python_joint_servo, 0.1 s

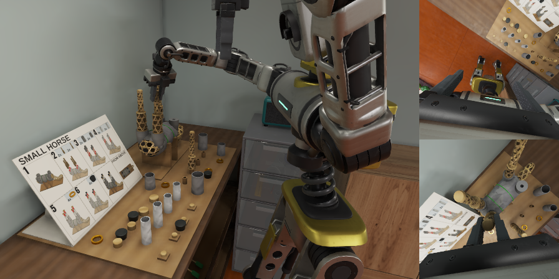R joints 101 70 -89 95 -107 96 76, 480 -449 338, 23 -30 -93, -80 -60 0, 23. L joints 154 22 -100 91 -30 104 -109, 274 56 582, 0 0 -100, 0 -100 0, 110. Torso joints 465. Base. Camera 333 674 648, -6 -92 -40, -100 5 3
right.servo_j([1.766, 1.213, -1.553, 1.664, -1.867, 1.677, 1.324])
right.gripper.move(0.023)
left.servo_j([2.696, 0.377, -1.750, 1.581, -0.521, 1.813, -1.899])
left.gripper.move(0.110)
torso.move(0.465)
base.move(0.000, 0.000, 0.000)

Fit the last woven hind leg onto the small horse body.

right.servo_j([1.764, 1.215, -1.552, 1.664, -1.864, 1.673, 1.323])
right.gripper.move(0.037)
